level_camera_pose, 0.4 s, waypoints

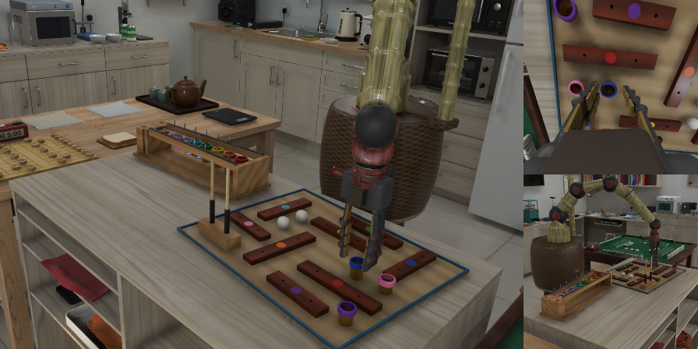R 225 544 910, 0 100 1, -76 -1 65, 49. Base. Camera 607, 2 38 92, 100 -5 0
R556636477500600501424499565049 B500500500

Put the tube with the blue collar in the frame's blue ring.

R556636477500600501424499565009
